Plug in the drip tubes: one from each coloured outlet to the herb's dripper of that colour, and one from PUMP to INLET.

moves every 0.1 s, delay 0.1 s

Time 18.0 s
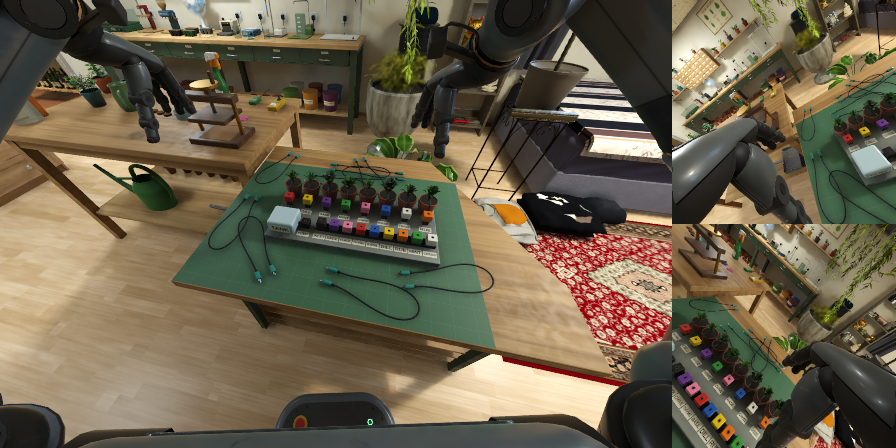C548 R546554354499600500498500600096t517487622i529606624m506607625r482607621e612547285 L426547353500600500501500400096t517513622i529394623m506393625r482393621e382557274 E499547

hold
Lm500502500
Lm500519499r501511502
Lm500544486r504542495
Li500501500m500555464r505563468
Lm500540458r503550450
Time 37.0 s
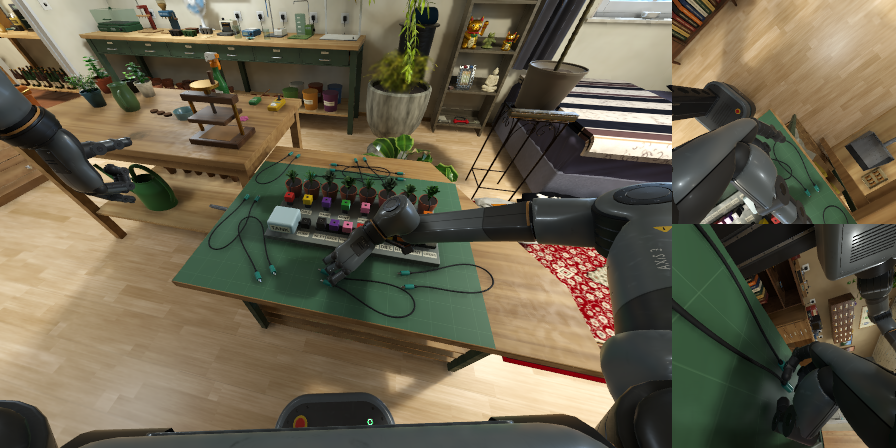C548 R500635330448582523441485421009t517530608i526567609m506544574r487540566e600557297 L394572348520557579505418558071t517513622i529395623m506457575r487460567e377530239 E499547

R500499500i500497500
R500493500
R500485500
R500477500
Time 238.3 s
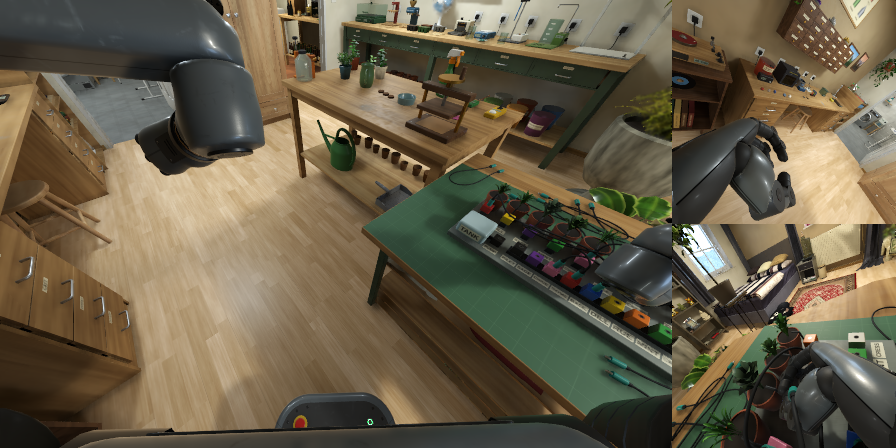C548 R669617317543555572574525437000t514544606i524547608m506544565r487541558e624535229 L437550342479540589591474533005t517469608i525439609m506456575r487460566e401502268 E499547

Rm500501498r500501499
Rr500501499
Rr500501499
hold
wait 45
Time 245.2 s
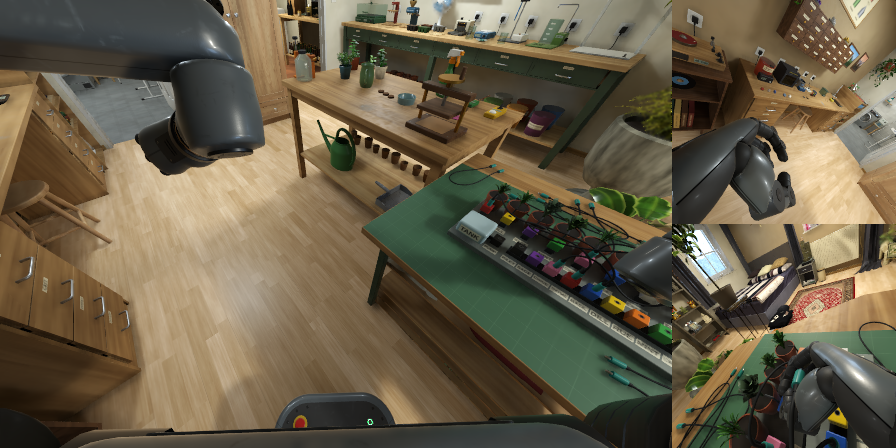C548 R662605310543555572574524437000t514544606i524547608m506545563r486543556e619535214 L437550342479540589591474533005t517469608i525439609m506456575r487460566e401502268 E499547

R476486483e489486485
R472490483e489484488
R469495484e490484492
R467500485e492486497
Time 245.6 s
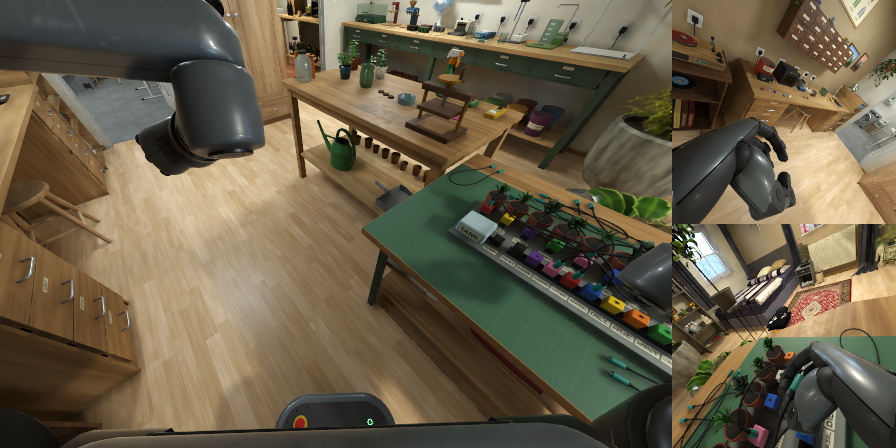C548 R650600303543555572574524437000t514544606i524547608m506545563r486543556e615528209 L437551342479540589591474533005t517469608i525439609m506456575r487460566e401502268 E499547

R466503489e496488503
R467506492e500492508
R476507496
R486505499
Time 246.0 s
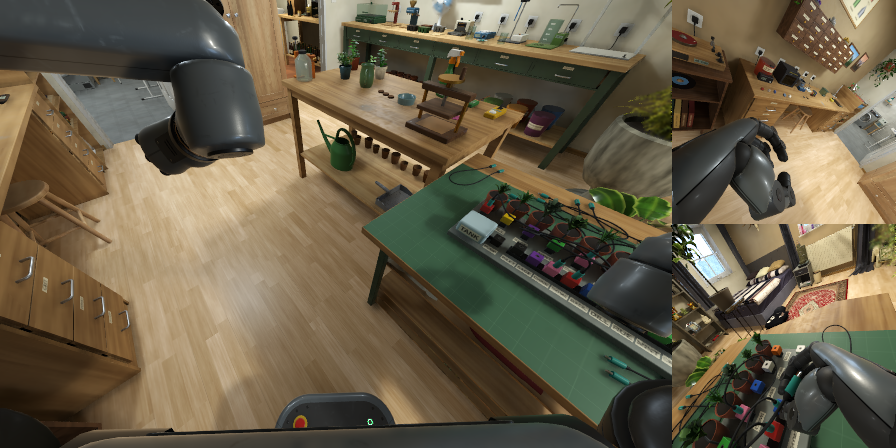C548 R637602299543554572574525437000t514544606i524547608m506545563r486543556e614525211 L437550342479540589591474533005t517469608i525439609m506456575r487460566e401502268 E499547

R491503500e502494512 L500499500
R492503500e500485519
R491503500e497478524
R491503501500500499500t503498501i500503501m500499503r500499503e494474530
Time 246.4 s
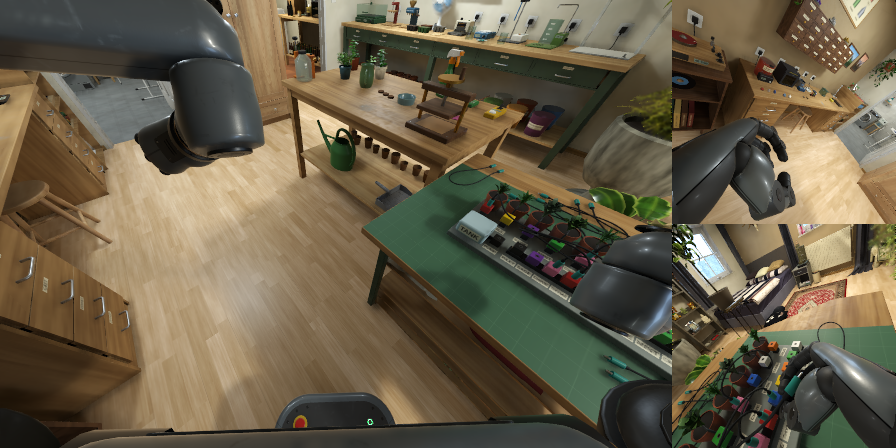C548 R633603299543554572574525437000t514544606i524547608m506545563r486543556e614519218 L437550342479540589591474533005t517469608i525439609m506456575r487460566e400502268 E499547

R487506502499500499500t502497501i500504501m500499506r500498506e494476537
R480511505t502499500i500502500m500499508r500498506e501489540
R475513508t502502499i500499499m500500504r500499503e511508534
R476514509t502503499i500497499e519523525
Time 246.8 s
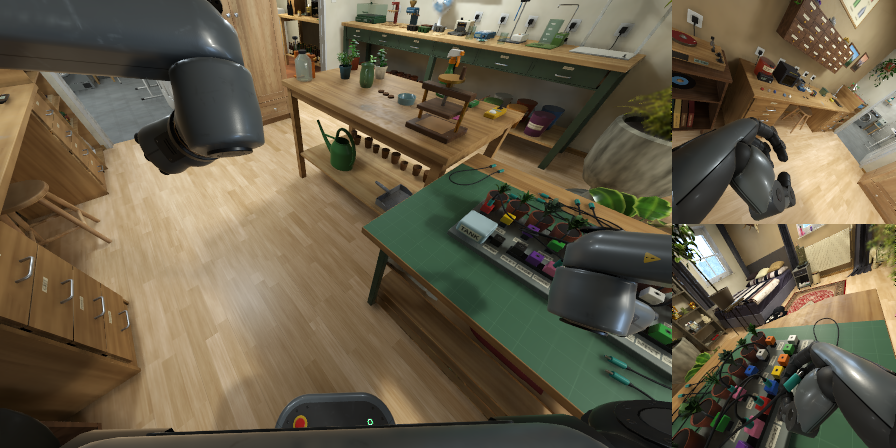C548 R625607301544555571574524437000t515541607i524551609m506544570r487541562e615515234 L437550342479540589591473533005t517469608i525439609m506456575r487460566e401502268 E499547

R478513510t503509496i500492495m500500499
R480511509t504515491i499487490m500500498r500501498
R483509508t504516490i499486489m500500497r500500497
R486508507t505514492i499487491m500500497r500500497
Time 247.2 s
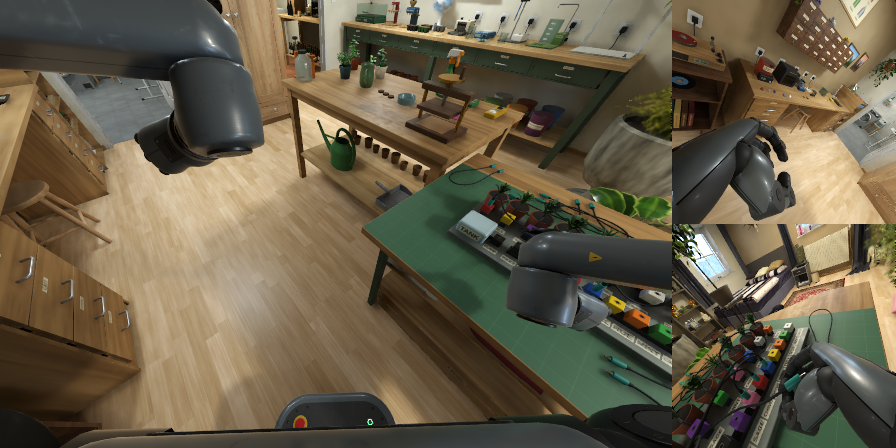C548 R615613305544555571574524437000t514545605i524549607m506544568r487541561e622528242 L437550342479540589591474533005t517469608i525439609m506456575r487460566e400502268 E499547

R489506505t505512494i499488493m500500497r500501497
R494503502t505506498i500494497r500501499
Rt504502500i500498499m500500501r500501501
R500500500501499501500t503499501i500501500m500500504r500499503
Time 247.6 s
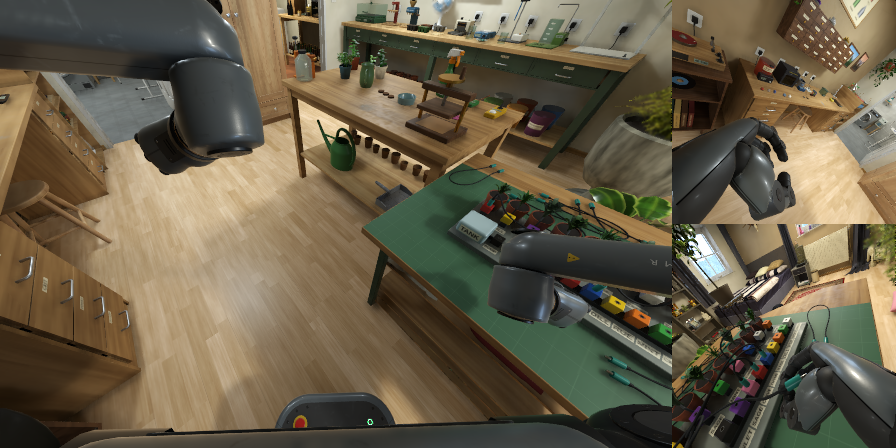C548 R612614307544555571574524437000t514544607i524549609m506544566r487542559e624534245 L437550342479540589591474533005t517469608i525439609m506456575r487460566e400502268 E499547

Rt503502499i500498498m500500505r500499504
R500500499500500500500t504507496i500492495m500500503
Rt504511494i499489493m500500499r500500499
R500500500t503507496i499493496m500500497r500500497
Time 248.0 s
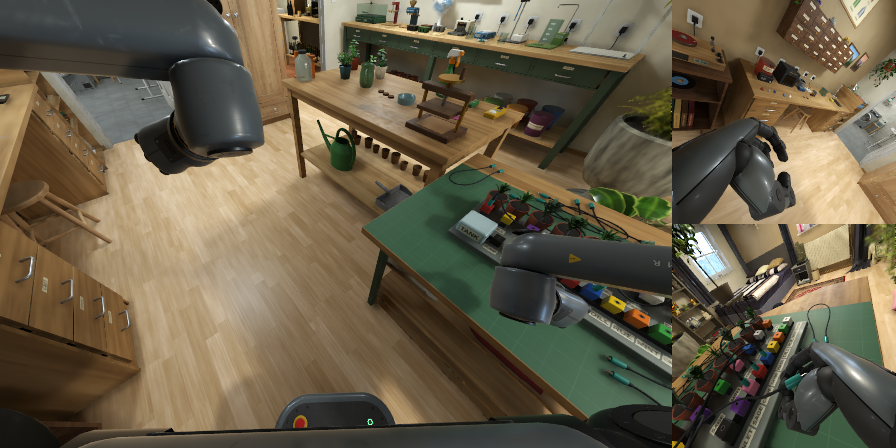C548 R613614307543555572574525437000t515544607i524549608m506544570r487541562e624533244 L437550342479540589591474533005t517469608i525439609m506456575r487460566e400502268 E499547

Rt502500499i500499499m500500497
Rt502497501i500502501m500500497r500501498
Rt502498500i500502500m500500501r500500502
Rt502501499i500500499m500500503
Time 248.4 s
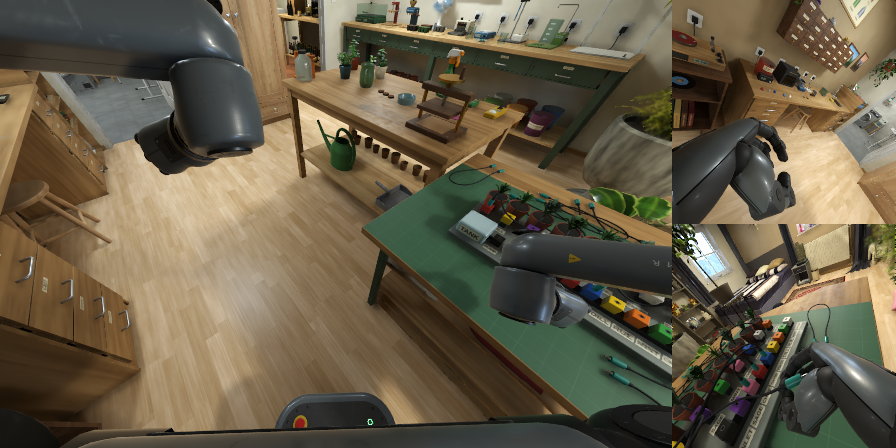C548 R613614307543555572574525437000t515541607i524551609m506544567r487541559e624533244 L437550342479540589591474533005t517469608i525439609m506456575r487460566e401502268 E499547

hold
Rm500500501
hold
hold
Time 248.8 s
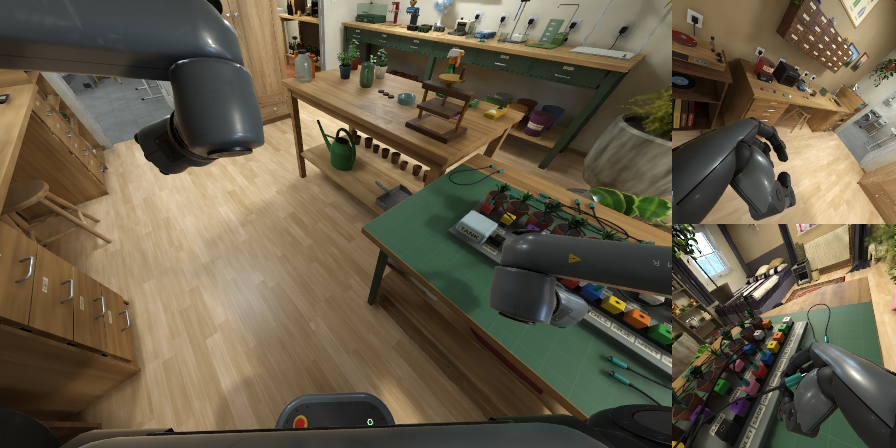C548 R613614307543555572574525437000t515542607i524551608m506544569r487541561e624533244 L437550342479540589591474533005t517469608i525439609m506456575r487460566e400502268 E499547

R499502500496501502500
R498504501492503505500
R496506501489504507500t501501500
R495507501487505508500
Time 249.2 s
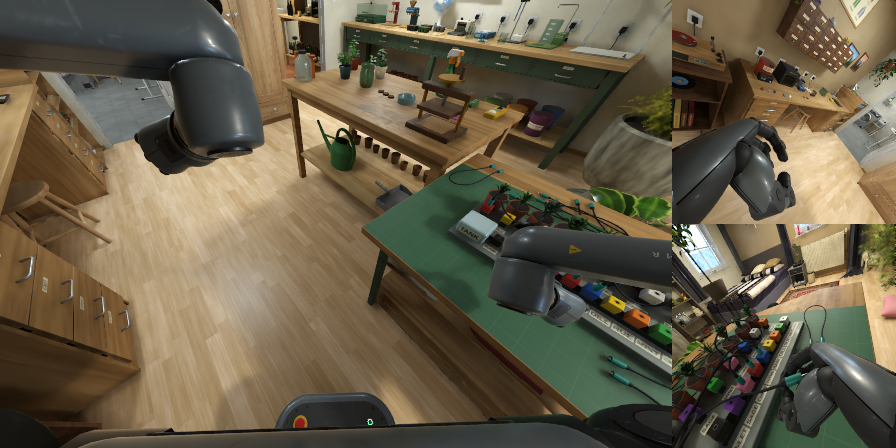C548 R611616307542564564570522432000t515542607i524551608m506544569r487541561e624534245 L437550342479540589591474533005t517469608i525439609m506456575r487460566e400502268 E499547

R495507501486505509500
R494508501486505510500
R493508501487505510500
R493508501487505510500
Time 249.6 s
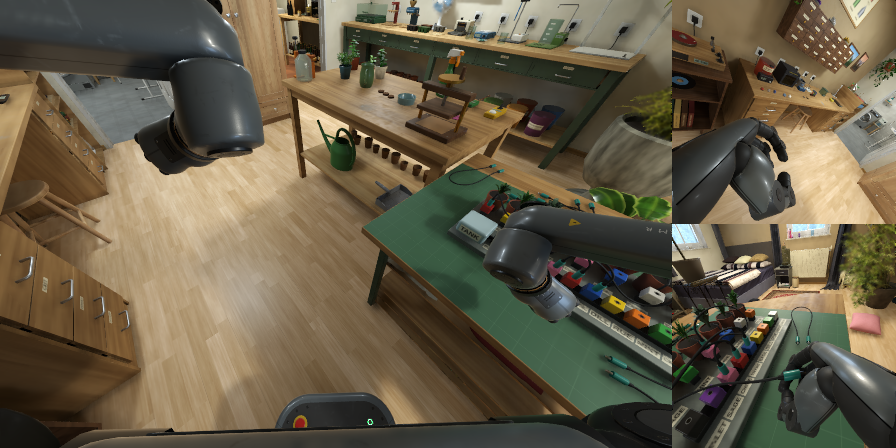C548 R609620306536581546561517423000t515542607i524551608m506544569r487541561e626539248 L437550342479540589591474533005t517469608i525439609m506456575r487460566e400502268 E499547

R493508501487505510500t501500499
R493509501487505511500
R493510501487506511500
R493510501488506511500
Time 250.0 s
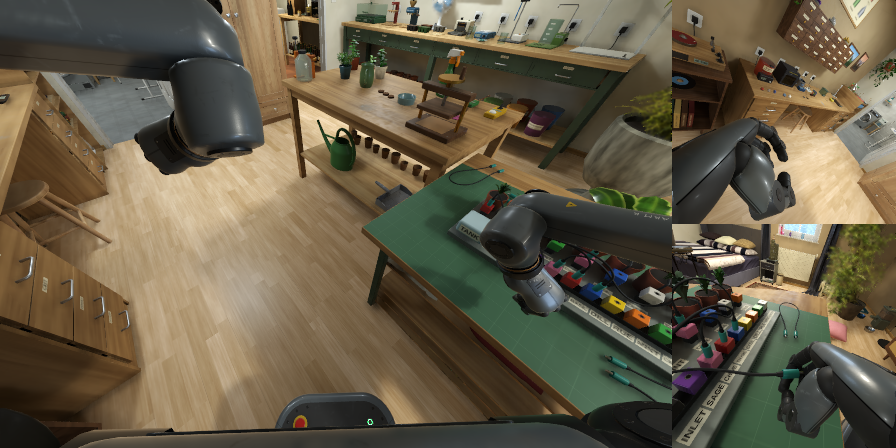C548 R605625306524594526552510415000t515541606i524551608m506544569r487541561e626546252 L437550342479540589591473533005t517469608i525439609m506456575r487460566e400502268 E499547

R492510502488505511500
R492510501488505512500
R492510501489505512500
R492510501489505512500
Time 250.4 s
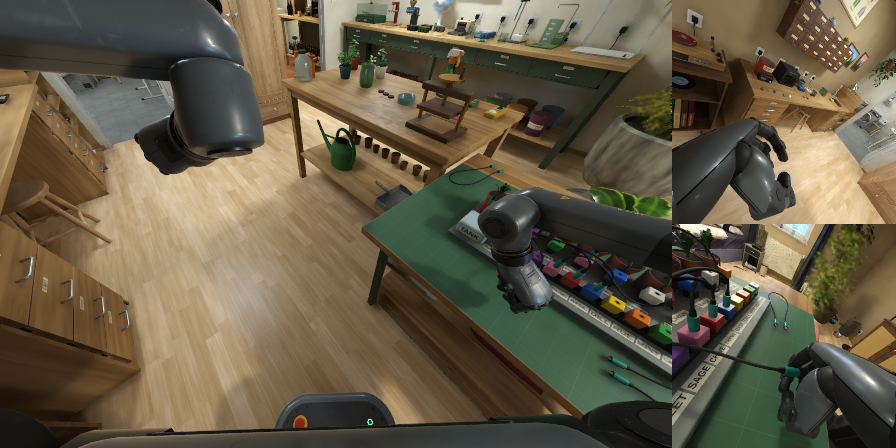C548 R601629306508599508544503410000t515541606i524551608m506544569r487541561e626553256 L437550342479540589591474533005t517469608i525439609m506456575r487460566e400502268 E499547

R492511501489505512500
R492511501490505512500e497510511
R493509500491504511500e497504510
R494505500494503509500e498504506
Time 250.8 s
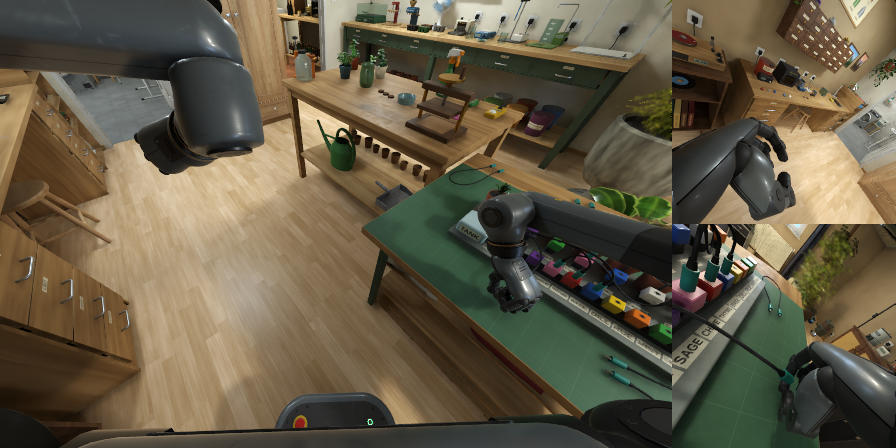C548 R597634306490599492537496407000t515541606i524551608m506544569r487541561e625558260 L437550342479540589591474533005t517469608i525439609m506456575r487460566e400502267 E499547

R496503500497502505500
R499501500499501501500
hold
hold
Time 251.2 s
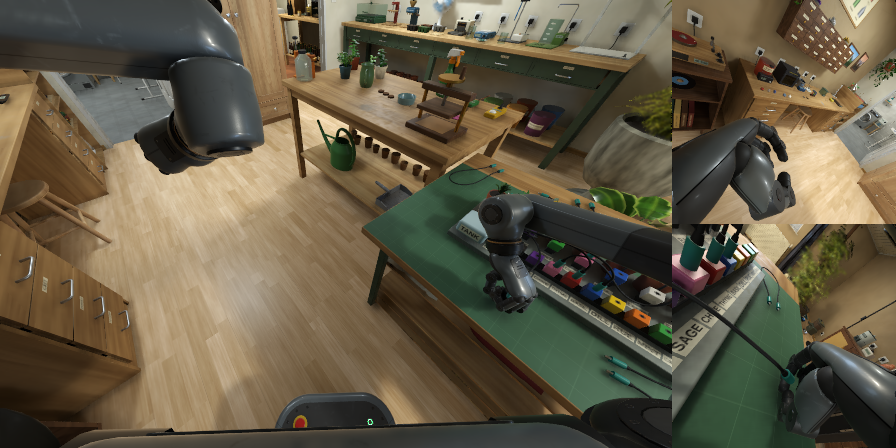C548 R596635306486598489536495407000t515541606i524551608m506544569r487541561e625559261 L437550342479540589591474533005t517469608i525439609m506456575r487460566e400502268 E499547

Ri500501500
Rt501493504i501508504m500500501r500500501
Rt500480507i502523508m500500504r500500503
Rt501470508i503532508m500500505r500499505
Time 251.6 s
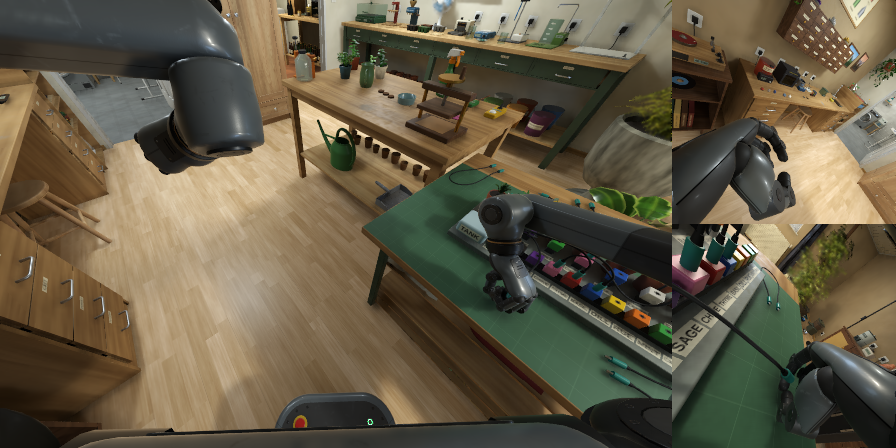C548 R596635306486598489536495407002t516533610i525561613m506544571r487541563e625559261 L437550342479540589591474533005t517469608i525439609m506456575r487460566e400502268 E499547

Rm500500504
Rt500484502i501514501
Rt501489501
Rt501491501i500501500
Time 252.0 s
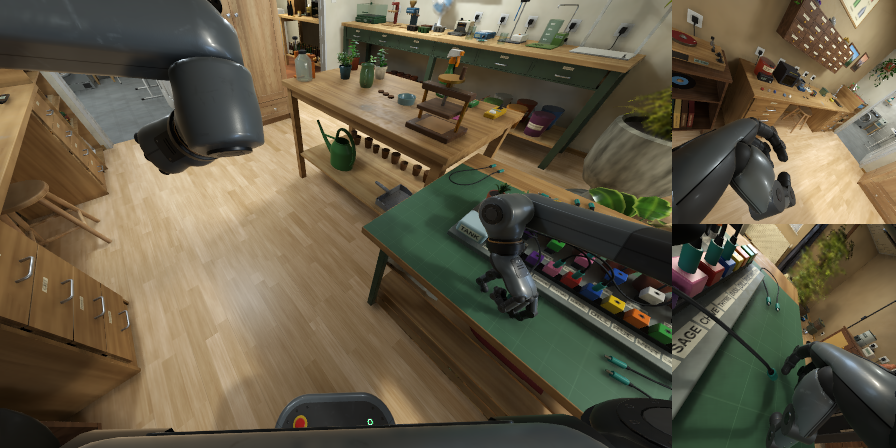C548 R596634306486599490536495407037t516511615i527585617m506544575r487540567e625559261 L437550342479540589591473533005t517469608i525439609m506456575r487460566e401502268 E499547

hold
Rt502494501i500499500
Ri500499500
Rt502496501i500499500
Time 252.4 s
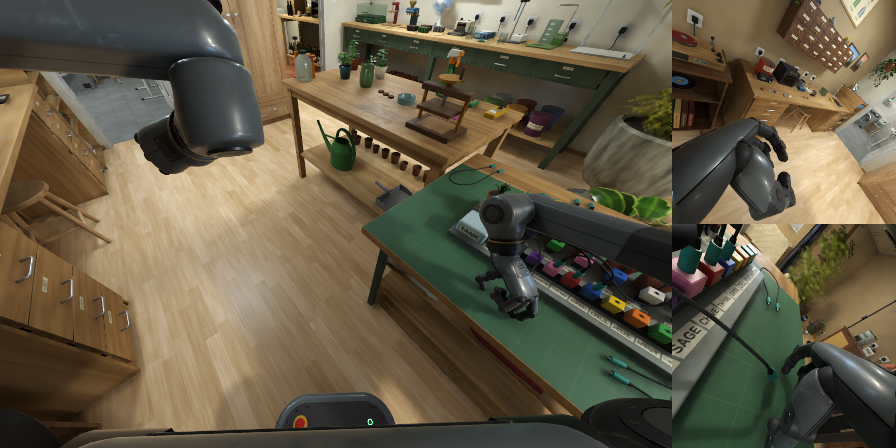C548 R596634306486599490536495407040t517508615i527585617m506544575r487540567e625559261 L437550342479540589591473533005t517469608i525439609m506456575r487460566e401502268 E499547

hold
Rt502496502
hold
R501503501
R502504502
